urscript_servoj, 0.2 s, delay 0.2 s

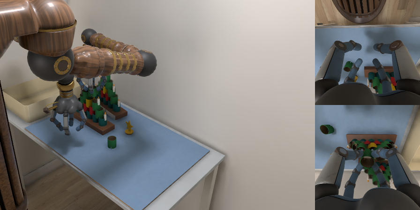R joints 3 72 -89 90 72 -91 42, 576 186 238, 0 -1 -100, 71 71 -1, 42, tips 0 -31 178, 30 0 178, 0 30 178, -31 0 178. L joints 41 70 -124 138 51 -85 58, 346 85 141, 0 0 -100, -69 72 0, 56, tips 0 38 179, 38 0 178, 0 -38 179, -38 0 178. Torso joints 448. Base. Camera -380 -985 1021, 69 52 -50, 63 -77 7
servoj([0.0593, 1.2628, -1.5600, 1.5780, 1.2595, -1.5886, 0.7290]) # right
rq_move(201) # right
set_thumb([0.000, -0.031, 0.178]) # right
set_index([0.030, 0.000, 0.178]) # right
set_middle([0.000, 0.030, 0.178]) # right
set_ring([-0.031, 0.000, 0.178]) # right
servoj([0.7243, 1.2143, -2.1594, 2.4058, 0.8942, -1.4792, 1.0174]) # left
rq_move(182) # left
set_thumb([0.000, 0.038, 0.179]) # left
set_index([0.038, 0.000, 0.178]) # left
set_middle([0.000, -0.038, 0.179]) # left
set_ring([-0.038, 0.000, 0.178]) # left
set_torso([0.448])
set_base([0.000, 0.000, 0.0000])

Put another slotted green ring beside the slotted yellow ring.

servoj([0.0640, 1.2529, -1.5689, 1.5782, 1.2446, -1.5734, 0.7276]) # right
rq_move(220) # right
set_thumb([0.000, -0.028, 0.177]) # right
set_index([0.023, 0.000, 0.176]) # right
set_middle([0.000, 0.025, 0.176]) # right
set_ring([-0.025, 0.000, 0.176]) # right
servoj([0.7254, 1.2149, -2.1595, 2.4066, 0.8941, -1.4785, 1.0169]) # left
set_base([0.000, 0.000, -0.0001])
